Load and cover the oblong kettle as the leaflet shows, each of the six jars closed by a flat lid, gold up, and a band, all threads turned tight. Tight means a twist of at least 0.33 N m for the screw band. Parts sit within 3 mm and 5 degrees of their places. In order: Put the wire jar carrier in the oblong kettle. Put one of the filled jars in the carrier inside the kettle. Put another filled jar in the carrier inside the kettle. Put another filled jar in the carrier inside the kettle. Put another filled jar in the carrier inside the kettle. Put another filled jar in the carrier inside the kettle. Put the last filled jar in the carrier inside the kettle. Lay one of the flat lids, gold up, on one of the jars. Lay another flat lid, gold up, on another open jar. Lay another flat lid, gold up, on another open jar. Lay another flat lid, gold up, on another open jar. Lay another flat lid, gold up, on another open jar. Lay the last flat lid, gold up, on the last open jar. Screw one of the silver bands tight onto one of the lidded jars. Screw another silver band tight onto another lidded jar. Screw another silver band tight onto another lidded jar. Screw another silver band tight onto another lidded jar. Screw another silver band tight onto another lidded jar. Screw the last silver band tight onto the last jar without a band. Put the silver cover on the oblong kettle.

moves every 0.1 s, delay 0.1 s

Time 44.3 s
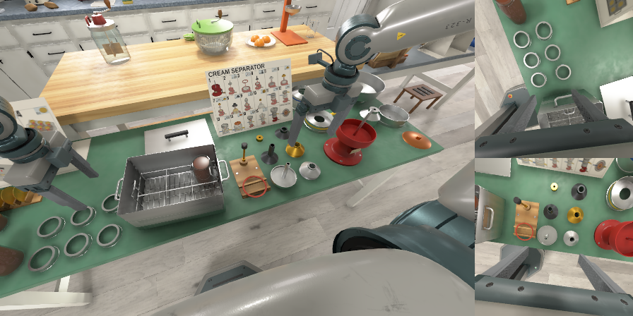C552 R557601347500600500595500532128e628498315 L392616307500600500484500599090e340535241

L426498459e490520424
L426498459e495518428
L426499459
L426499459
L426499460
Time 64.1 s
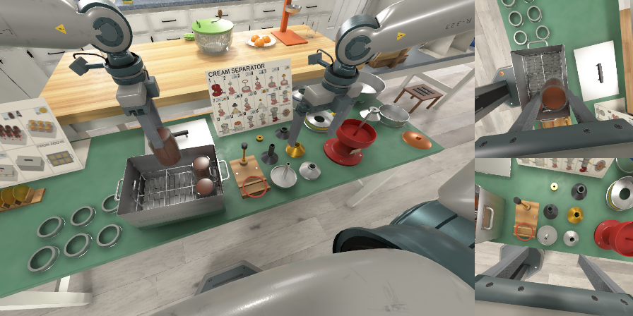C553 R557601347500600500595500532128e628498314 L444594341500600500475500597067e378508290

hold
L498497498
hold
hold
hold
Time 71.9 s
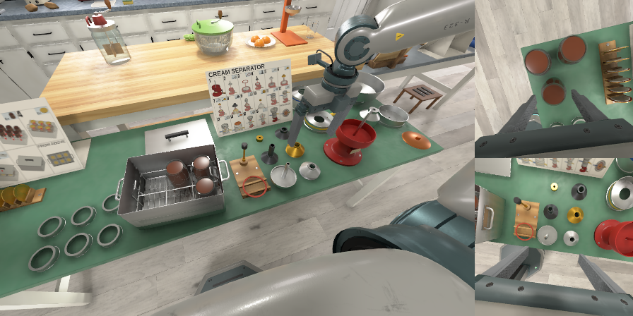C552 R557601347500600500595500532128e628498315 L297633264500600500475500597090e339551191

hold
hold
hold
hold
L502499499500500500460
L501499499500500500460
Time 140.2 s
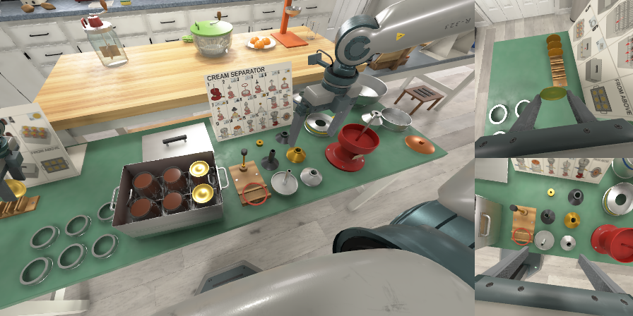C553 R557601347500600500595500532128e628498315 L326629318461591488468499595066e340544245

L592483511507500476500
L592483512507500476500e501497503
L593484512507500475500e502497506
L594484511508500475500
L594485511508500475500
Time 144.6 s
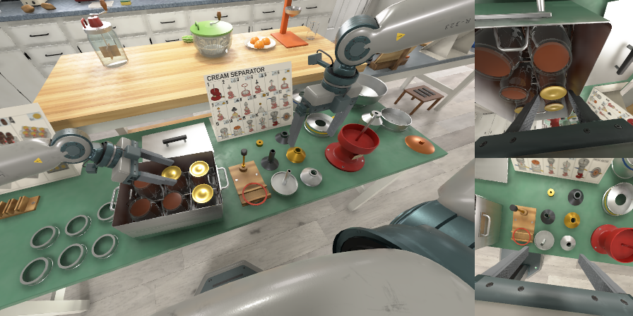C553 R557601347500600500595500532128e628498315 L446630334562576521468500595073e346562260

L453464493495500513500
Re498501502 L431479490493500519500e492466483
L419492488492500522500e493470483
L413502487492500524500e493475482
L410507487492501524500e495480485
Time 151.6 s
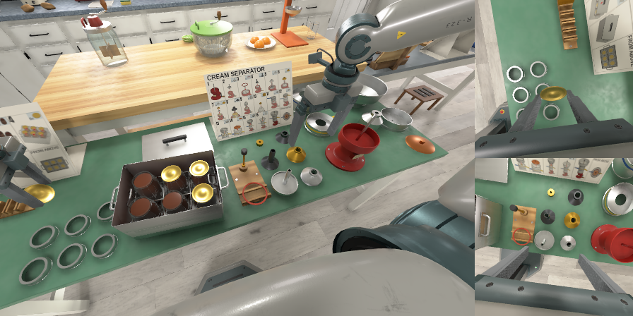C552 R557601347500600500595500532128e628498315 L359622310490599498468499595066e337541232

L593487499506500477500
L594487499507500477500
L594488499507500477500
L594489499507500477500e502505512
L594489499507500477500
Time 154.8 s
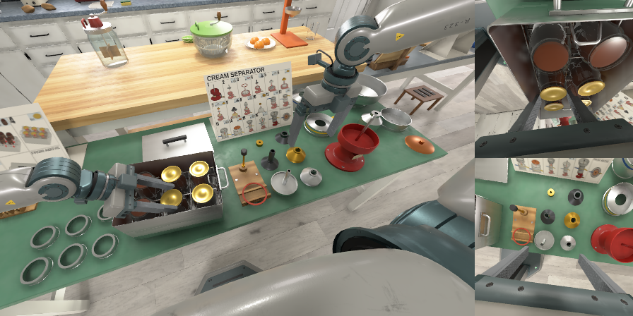C552 R557602347500600500595500532128e627498315 L451630311561576521468500595068e341559250

hold
L501488499
L501469499
L486461499499500504500
L461467499496500510500e493469484
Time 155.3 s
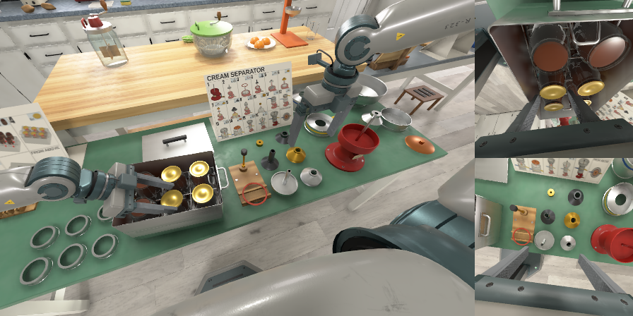C552 R557601347500600500595500532128e628498315 L451628311561576521468500595073e342558250

Re498499502 L437480500495500515500e492469476
L421492499493500519500
L414500499493500521500
L411504499492500522500
L410506499492500522500e498487485
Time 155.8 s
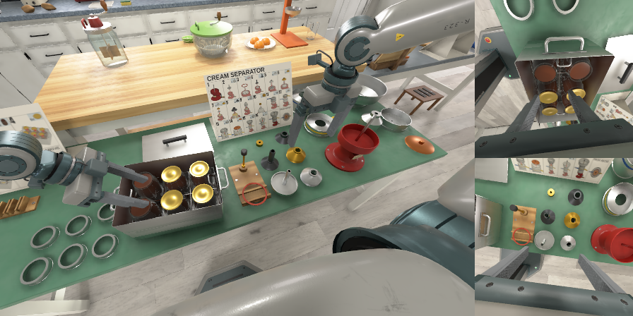C552 R557602347500600500595500532128e628498315 L430620311546587516468500595073e339548241

L409506499492500522500e498488487
L409507499492500523508e499490492
L409507499492500523500e499491494
L409508499492500523500e500493498
L409508500492500523500e500495500
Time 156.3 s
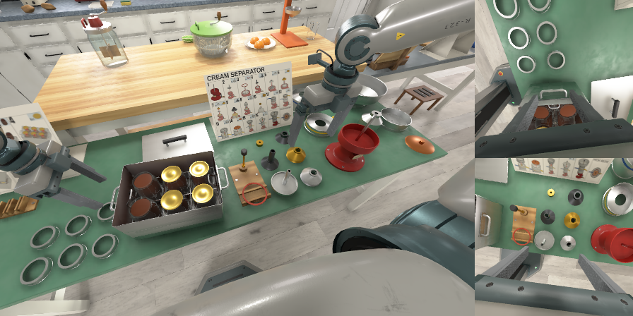C552 R557601347500600500595500532128e628498315 L396623311520598507468500595081e338544235

L409508500493500523500e501496503
L409508499493500523500e501498504
L408508499493500524500e502497508
L409509499492500524500
L409509500492500524500
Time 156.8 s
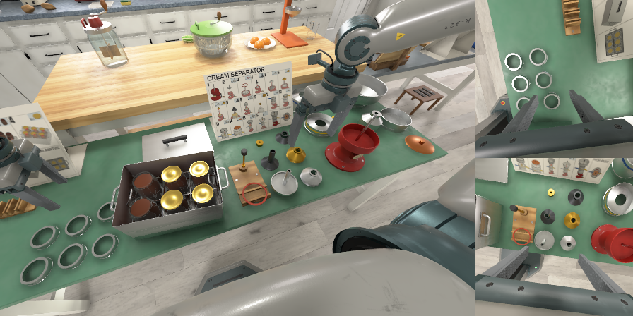C552 R557601347500600500595500532128e628498315 L362626311492600497468500595081e338542234

L409509500492500523500
L409510499493500523500
L410510499493500523500e504503519
L410511499493501524500
L411512500493501524500
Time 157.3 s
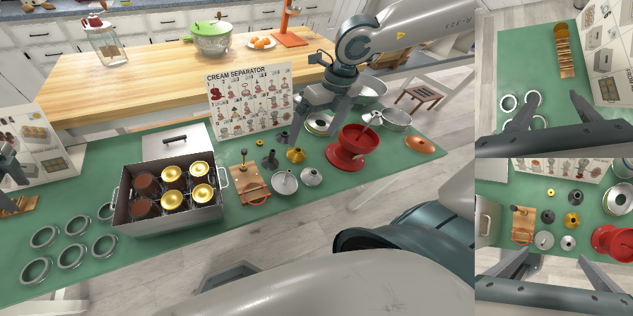C553 R557601347500600500595500532128e628498315 L327630311465593487467501594081e339543238

L412514500493501524500
L413516500493501523500
L418521500493501522500
L427528498494501520500
L441532496495501516500e510535525
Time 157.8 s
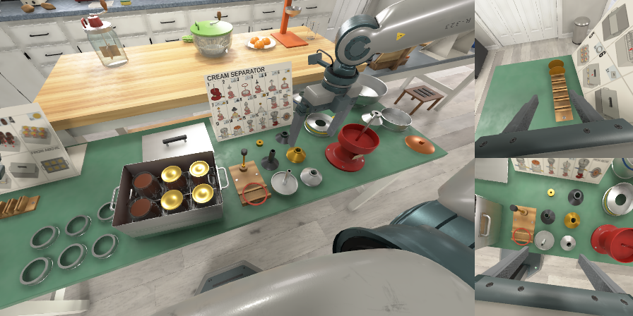C553 R557601347500600500595500532128e628498315 L294636311440577479467501594081e341548248

Re498500502 L454532493e507534517
L468526493
L481517494500501503500
hold
hold
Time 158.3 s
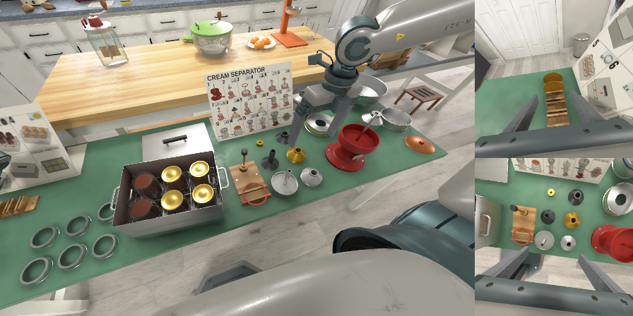C553 R557601347500600500595500532128e628498315 L277647309430567475467501594081e343558254

hold
hold
L494506497
L487512494
L483516493
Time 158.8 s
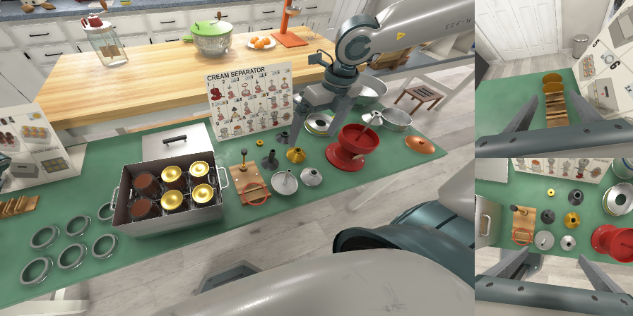C553 R557601347500600500595500532128e628498315 L275648309430567476468500595081e343559254

L482516493
L485514494
L487511495
L492507497
hold
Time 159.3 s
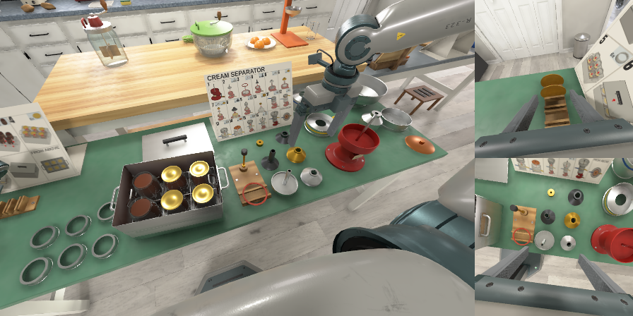C553 R557601347500600500595500532128e628498315 L269654306430567476468500595081e344563255

hold
hold
L500498499500500500460
L501498499500500500460
L501498499500500500460
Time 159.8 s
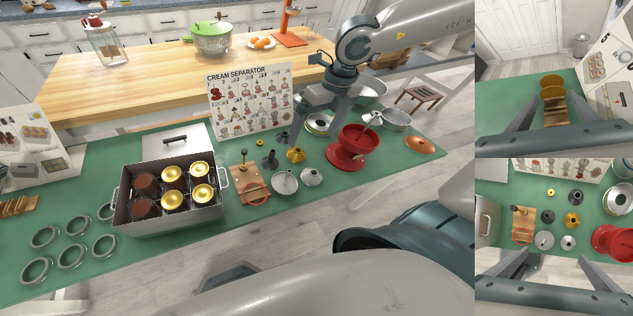C553 R557601347500600500595500532128e628498315 L268655306430567476468500595066e345564256

L501498499500500500490
L501499499500500500490
L501499499500500500490
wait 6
L501498499
hold
hold
L501491499
L501484500
L501471500
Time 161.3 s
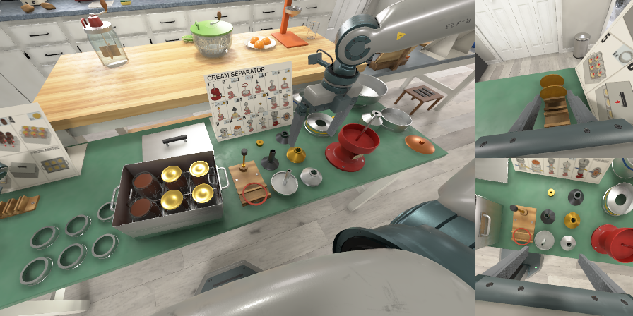C553 R557601347500600500595500532128e628498315 L268655306430567476468500595066e345564255

L504462499501500499500
L521456501503500493500
L541457504505500487500
L561462507506500481500
L574469509507499478500
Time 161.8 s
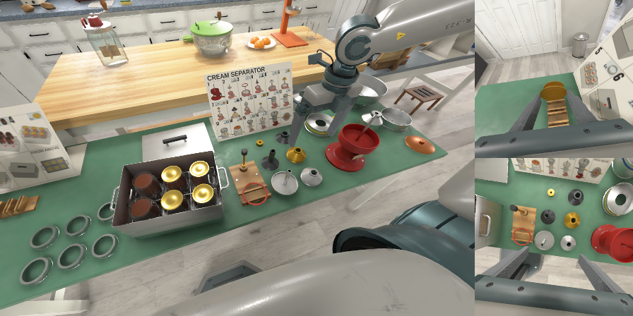C553 R557601347500600500595500532128e628498315 L272642307433571478468499595066e341556249

L581476510507499477500
L584480511507499476500e496484483
L585483511507500476500e497487486
L587484511507500476500e498488489
L588486510507500476500e498493490
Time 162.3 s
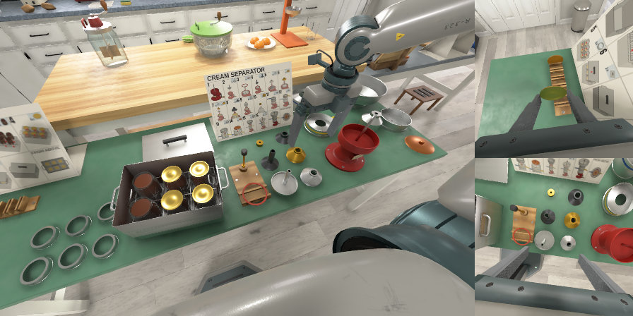C552 R557602347500600500595500532128e628498315 L301633311456589486468499595066e339548239

L588485511507500476500e499494493
L588486511507500476500e499497494
L588487511507500476500e500497498
L589487511507500476500
L589487512507500475500
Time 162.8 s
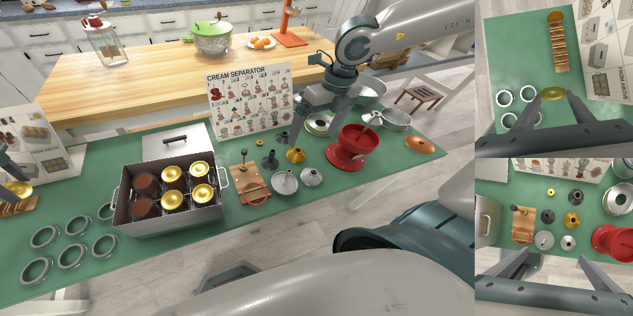C552 R557601347500600500595500532128e628498315 L334627316484599495468499595066e338545235

L590487511508500475500
L589487511508500475500
L589488511508500475500e500505502
L589488511507500475500e501506507
L589488512508500476500e501506507
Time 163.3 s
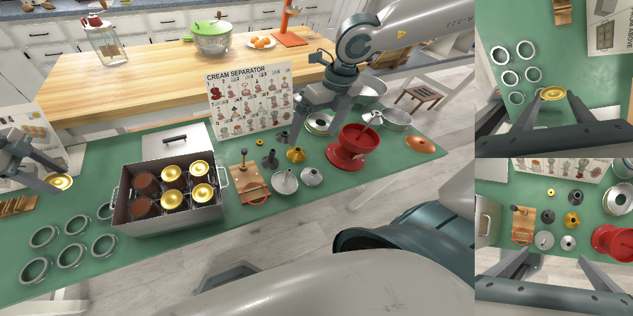C552 R557601347500600500595500532128e628498315 L367622320514599505468499595066e338546234

L590489511507500476500e501508508
L590489512508500476500e502512512
L589490511508500475500e502514513
L588492511508499475500e503516514
L583496510507499476500
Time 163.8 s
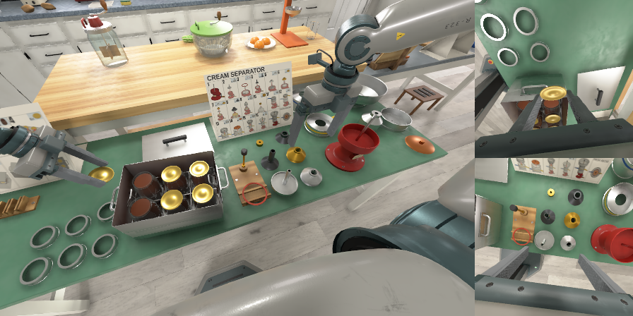C552 R557601347500600500595500532128e628498315 L400619325543589515468500595066e338549238

L562498507505499482500
L538498504
L516498502502500495500
L506499500
hold
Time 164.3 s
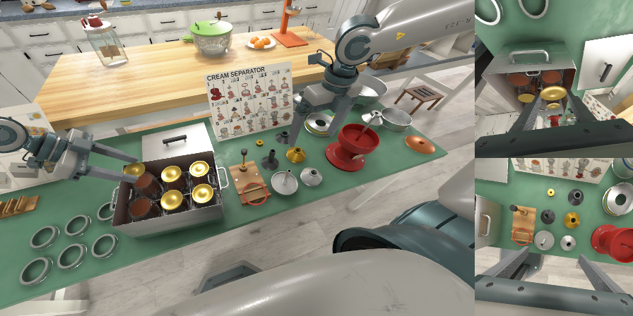C553 R557601347500600500595500532128e628498315 L422618328560577521467500595066e339553241

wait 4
L500500499
hold
hold
L501511499
L501521499500500499500
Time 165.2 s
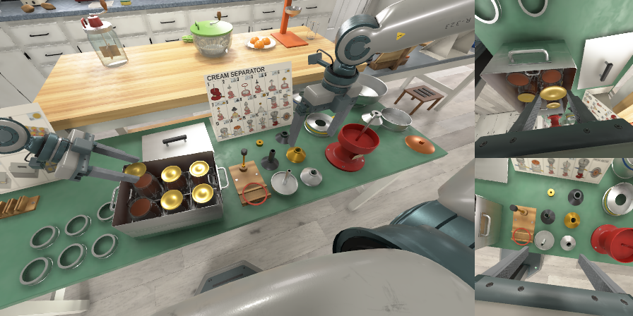C552 R557601347500600500595500532128e628498315 L422618328561577521468500595066e339554242

L501529499
L501529500
L500525500
L500519499
L500512499
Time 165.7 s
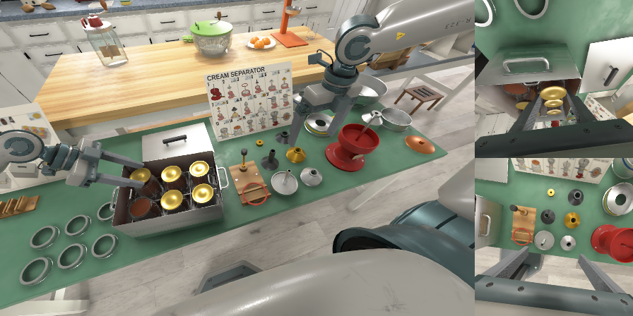C553 R557601347500600500595500532128e628498315 L423627329562576520468501595066e339558243

hold
hold
hold
hold
L500502499500500500510
L500502499500500500507
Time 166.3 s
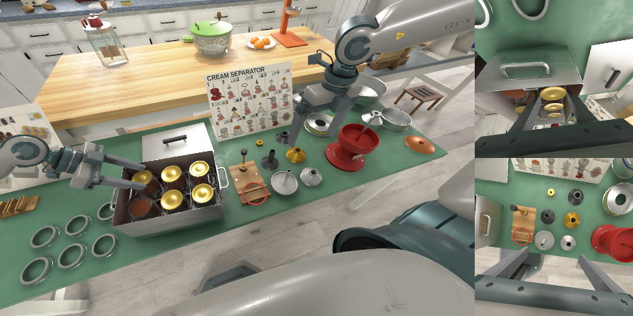C552 R557601347500600500595500532128e627498315 L422630329562576521468500595066e339560243

hold
hold
L501488499
L501470499
L486462497499500505500e497477495
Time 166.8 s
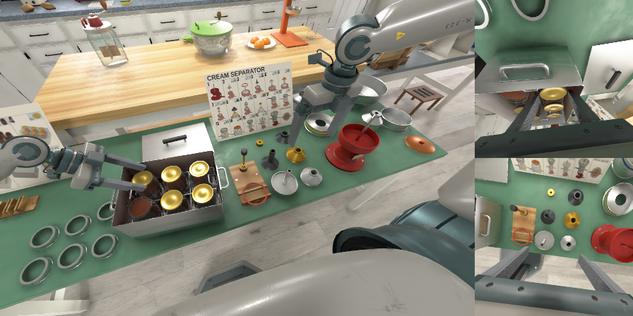C553 R557601347500600500595500532128e628498315 L422630329562576521468501595073e340560243

L460469493497500512500e496472490
L435485490494500519500
L418498488492500523500
L411507487491500525500
L408511487491500526500
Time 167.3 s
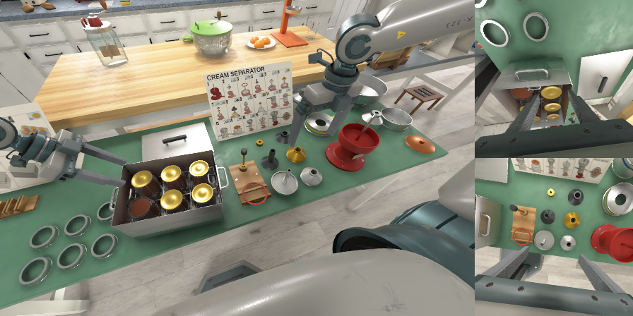C552 R557601347500600500595500532128e628498315 L407620327550585517468500595073e338551239

L407512487491500527505e500486498
L406512487491500527500
L406513486491500527504
L406513486491500527500
L406514486491500527500
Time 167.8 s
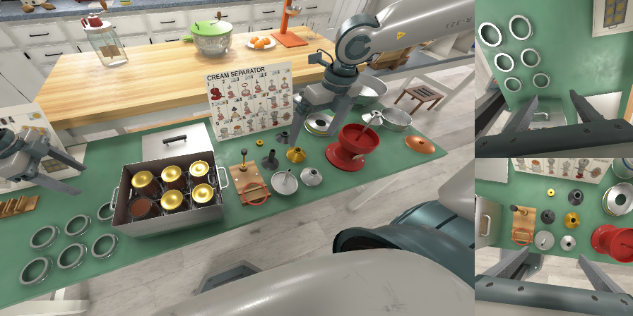C552 R557601347500600500595500532128e628498315 L373625322519598507468500595082e338547236

L407513486491500527500e502496509
L407513486491500528500
L407512486491500528500
L407512486491500528500
L407512487491500527500
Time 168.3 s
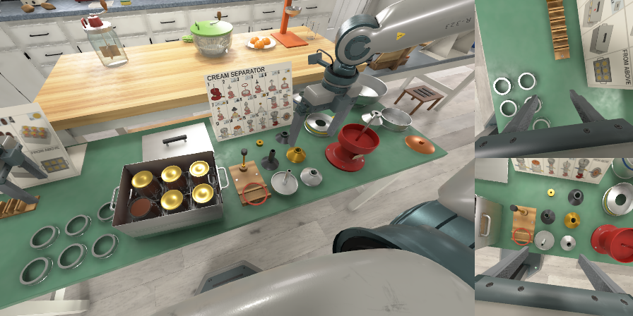C552 R557601347500600500595500532128e628498315 L337631317485599495468500595082e338546237

L408512486491500527500e504506518
L408512487491500527500e505507520
L409512487491501528500
L409513487491501528500
L413515487492501526500
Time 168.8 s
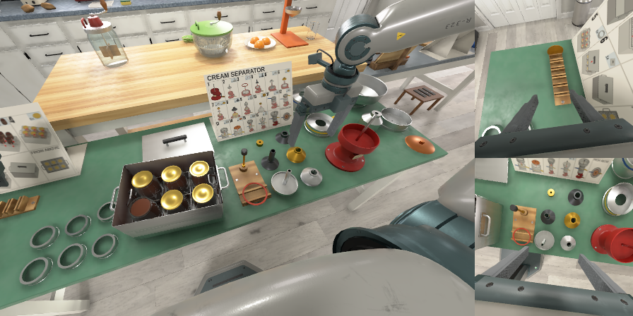C552 R557601347500600500595500532128e628498315 L302636312454587484467500594082e339548243

L419520487493501524500
L431523488494501519500
L447526489
L464522491
L480514494
